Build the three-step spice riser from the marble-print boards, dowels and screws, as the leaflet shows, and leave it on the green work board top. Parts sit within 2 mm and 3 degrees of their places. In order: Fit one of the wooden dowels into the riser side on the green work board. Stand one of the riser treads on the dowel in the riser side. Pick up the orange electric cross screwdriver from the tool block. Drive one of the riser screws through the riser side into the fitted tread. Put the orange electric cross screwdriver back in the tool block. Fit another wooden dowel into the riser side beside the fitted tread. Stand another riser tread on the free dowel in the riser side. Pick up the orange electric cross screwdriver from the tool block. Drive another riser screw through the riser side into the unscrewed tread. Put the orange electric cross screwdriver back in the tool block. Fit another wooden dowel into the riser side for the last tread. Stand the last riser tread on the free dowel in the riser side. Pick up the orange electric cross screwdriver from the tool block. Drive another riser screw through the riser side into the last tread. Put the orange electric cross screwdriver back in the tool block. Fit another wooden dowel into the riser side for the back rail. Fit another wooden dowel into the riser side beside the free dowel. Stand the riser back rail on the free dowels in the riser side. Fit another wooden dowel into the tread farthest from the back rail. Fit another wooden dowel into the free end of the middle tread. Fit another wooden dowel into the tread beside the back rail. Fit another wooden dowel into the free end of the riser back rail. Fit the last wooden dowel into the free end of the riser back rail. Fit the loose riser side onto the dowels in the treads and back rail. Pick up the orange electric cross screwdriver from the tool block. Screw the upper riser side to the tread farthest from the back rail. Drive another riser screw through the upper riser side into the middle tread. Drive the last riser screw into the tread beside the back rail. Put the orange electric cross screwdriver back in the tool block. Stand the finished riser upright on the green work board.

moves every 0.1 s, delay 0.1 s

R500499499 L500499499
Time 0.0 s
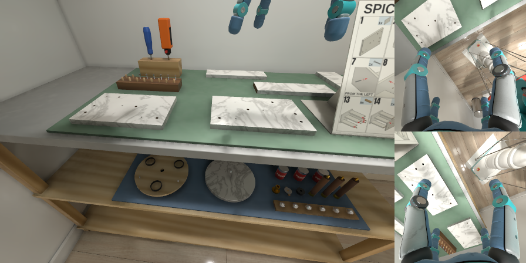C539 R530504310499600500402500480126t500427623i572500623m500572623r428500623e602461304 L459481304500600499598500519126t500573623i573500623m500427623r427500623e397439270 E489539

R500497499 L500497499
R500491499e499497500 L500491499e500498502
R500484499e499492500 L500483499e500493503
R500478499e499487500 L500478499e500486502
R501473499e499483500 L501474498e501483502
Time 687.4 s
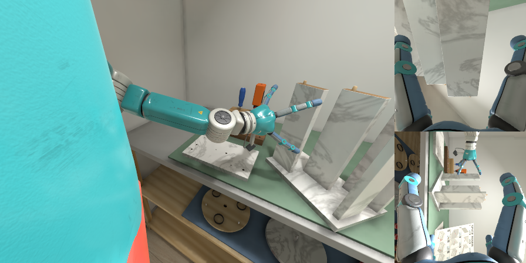C530 R569557246509500600570429494126t500414615i586500615m500586615r414500615e527549131 L566545347597500525482571568126t500595607i596500608m500403608r404500608e446524342 E559530

hold
hold
hold
L500498499
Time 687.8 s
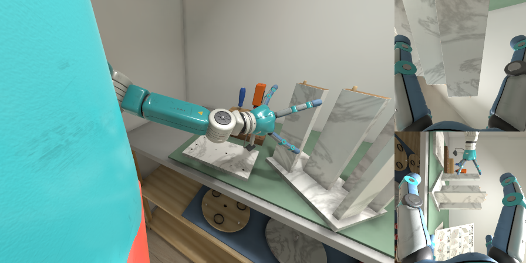C530 R569557246509500600570429494126t500414615i586500615m500586615r414500615e527549131 L566545347597500525482571569126t500595607i596500608m500403608r404500608e446525342 E559530

hold
L500498500
hold
hold
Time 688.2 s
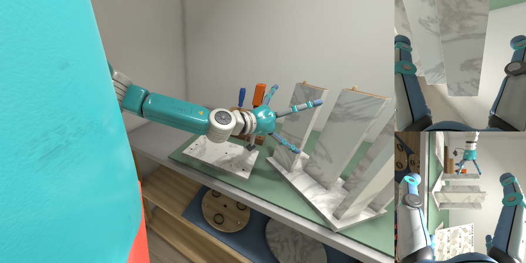C530 R569557246509500600570429494126t500414615i586500615m500586615r414500615e527549131 L566545347597500525482571569126t500595607i596500608m500403608r404500608e446524342 E559530

L502498501500501500500
L505496502
L510495504
L513495505500501500500
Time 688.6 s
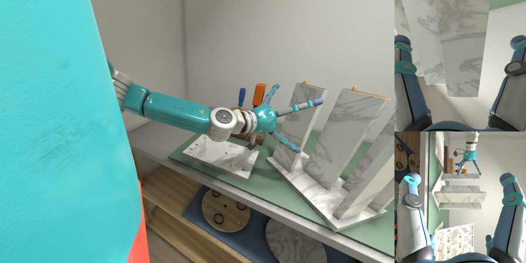C530 R569557246509500600570429494126t500414615i586500615m500586615r414500615e527549131 L567544347597500524483571569126t500595607i596500608m500403608r404500608e447524343 E559530

L515496505
L516496504e516499502
L514498504e514499501
L512499503e512500500
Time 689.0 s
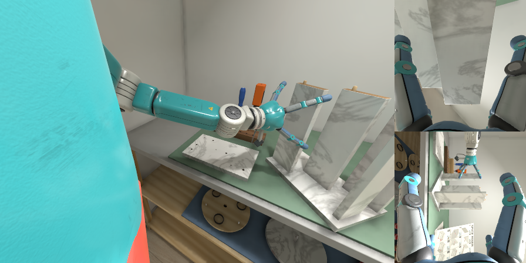C530 R569557246509500600570429494126t500414615i586500615m500586615r414500615e527549131 L574543349597500523484570569126t500595607i596500608m500403608r404500608e453524343 E559530

L508499502
L505498501
hold
hold
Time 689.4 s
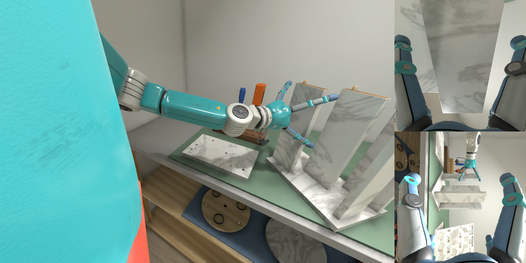C530 R569557246509500600571429494126t500414615i586500615m500586615r414500615e527549131 L578543351597500523484571569126t500595607i596500608m500403608r404500608e457524343 E559530

L500499500
Lt500494505i495500502m500504502r506500503
Li495500502
Li495500503m500504502r506500503
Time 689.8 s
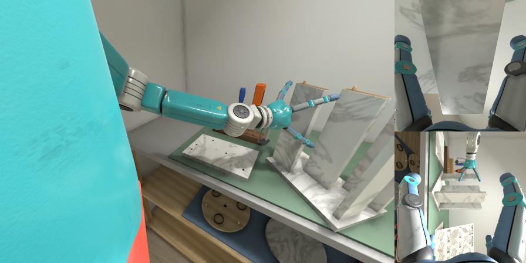C530 R569557246509500600570429494126t500414615i586500615m500586615r414500615e527549131 L578543351597500523484571569126t500595608i595500609m500404608r405500609e457524343 E559530

Lt500496504i495500504m500505504r505500504
Lt500496503i495500504m500505504r505500504
Lt500496504
Lt500495504i494500504m500503502r505500504
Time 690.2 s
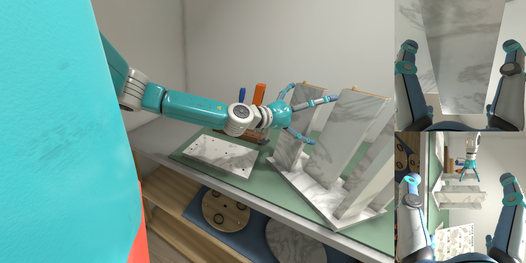C530 R569557246509500600570429494126t500414615i586500615m500586615r414500615e527549131 L578543351597500523484571569126t500588613i588500614m500410613r413500614e457524343 E559530

Lt500495504i495500504m500506504r505500503
Lt500493504i495500503m500507504r505500503
Lt500494503i495500503m500507504r505500503
Lt500495503i494500504m500506504r504500503
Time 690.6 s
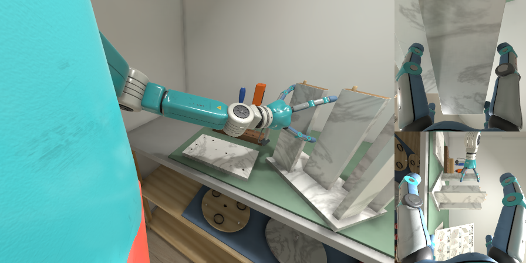C530 R569557246509500600570429494126t500414615i586500615m500586615r414500615e527549131 L578543351597500523484571569126t500582618i582500618m500416616r419500618e457524343 E559530

Lt500497502i495500503m500504503r504500503
Li495500503m500504503r505500503
Lt500497502i493500502m500506503r506500503
Lt500497502i494500502m500506503r501500500
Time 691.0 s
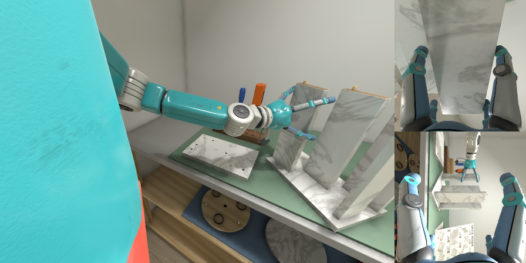C530 R569557246509500600570429494126t500414615i586500615m500586615r414500615e527549131 L578543351597500524484571569126t500577621i576500621m500422620r423500621e457524343 E559530

Lt500496502m500506502
Lt500496501i494500500m500505501
Lm500505500
Lt500502499m500505500
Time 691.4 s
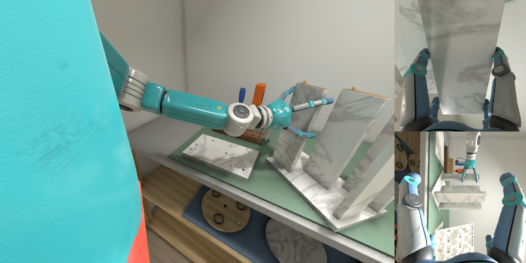C530 R569557246509500600570429494126t500414615i586500615m500586615r414500615e527549131 L578543351597500524483571569126t500573623i570500623m500429623r423500621e457524343 E559530

Li495500500m500505500r499500500
Li495500500m500505500
Li498500500m500505500
Li501500500m500505500
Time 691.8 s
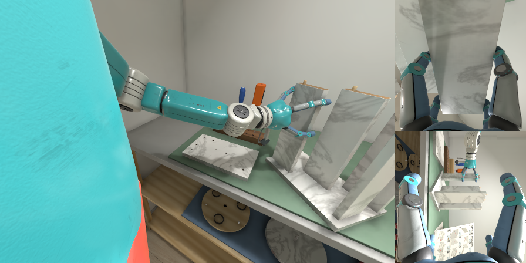C530 R569557246509500600570429494126t500414615i586500615m500586615r414500615e527549131 L578543351597500523484571569126t500575622i564500623m500435623r422500620e457524343 E559530

Lm500505500r501500500
Lt500498501i498500500m500501500r503500501
Lt500477506i470500501m500527501r530500508
Lt500457505i443500491m500554490r559500504
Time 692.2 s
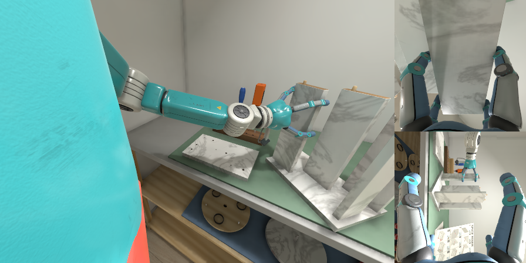C530 R569557246509500600570429494126t500414615i586500615m500586615r414500615e527549131 L578543351597500523484571569124t500576622i565500623m500439623r422500620e457524343 E559530

Lt500443498i429500475m500570473r578500490
Li430500474r576500489
hold
Lm500568473
